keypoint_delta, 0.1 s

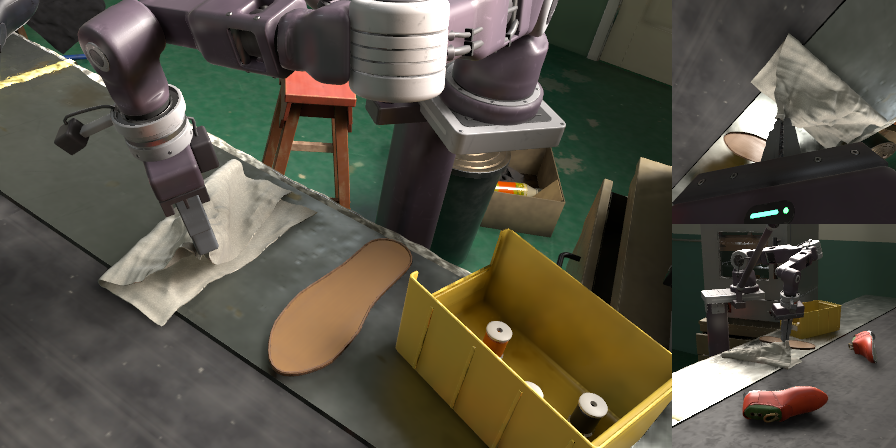R -93 519 576, 26 96 10, -37 0 93, 2. Camera 1380, 7 64 77, 99 -11 0

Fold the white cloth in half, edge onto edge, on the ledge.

R497504499499500495496500504
